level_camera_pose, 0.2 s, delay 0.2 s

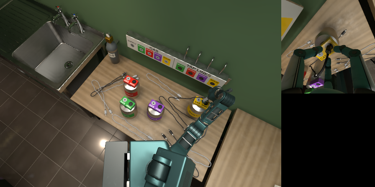R 424 1032 402, -6 100 5, -21 4 -98, 35, tips 0 -26 152, 23 13 152, -22 13 152. Base. Camera 1293, -2 91 41, 100 2 0
R606758351494600505479504402035t500500500i500500500m500500500 B500500500

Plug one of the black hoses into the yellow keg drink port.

R606758351494600505479504402026t500505500i495497500m503498500
